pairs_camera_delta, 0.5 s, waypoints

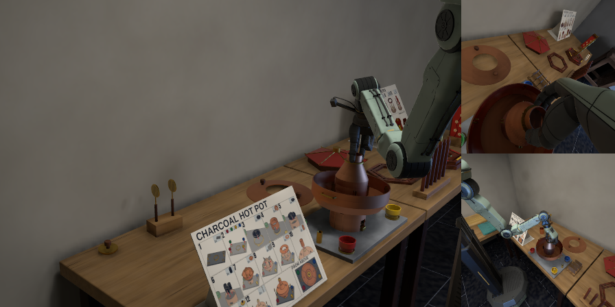R 432 14 1785, -15 99 7, 42 0 91, 54, tips 20 21 149, 31 94 150, 9 94 150, -14 52 68. Base. Camera 872, 2 -94 -34

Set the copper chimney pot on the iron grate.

position x=-2 y=+2 z=-6 rotation rx=+2.4 ry=+0.4 rz=-1.0 grip=-14 thumb thumb_x=+2 thumb_y=+25 thumb_z=-5 index index_x=-1 index_y=-14 index_z=-2 middle middle_x=+1 middle_y=-14 middle_z=-4 ring ring_x=+0 ring_y=+0 ring_z=+0 | base forward=+0 left=+0 turn_left=+0.1
